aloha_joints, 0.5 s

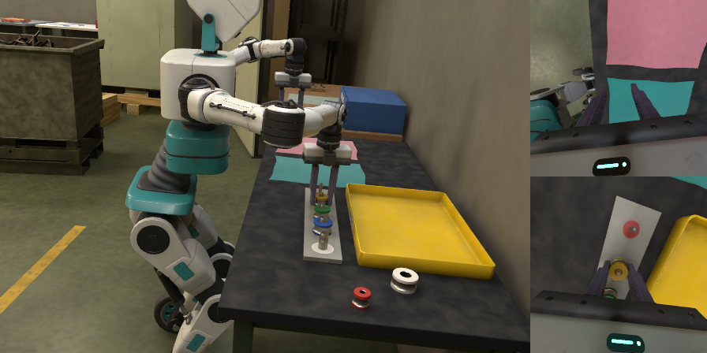R joints 94 55 -97 116 -90 85 -29, 406 -229 31, 0 0 -100, 100 0 0, 38. L joints 108 60 -90 123 -73 98 -26, 360 241 152, 0 0 -100, 100 0 0, 55. Torso joints 281. Base. Camera 122 -1426 567, 9 93 -36, 100 -7 7
[1.892, 1.047, -1.566, 2.147, -1.281, 1.716, -0.448, 0.43, 1.633, 0.953, -1.699, 2.026, -1.570, 1.485, -0.502, 0.30, 0.281, 0.000, 0.000, 0.000]

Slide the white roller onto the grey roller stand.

[1.892, 1.047, -1.566, 2.147, -1.281, 1.716, -0.448, 0.43, 1.643, 0.953, -1.691, 2.026, -1.556, 1.498, -0.503, 0.42, 0.282, 0.000, 0.000, 0.001]
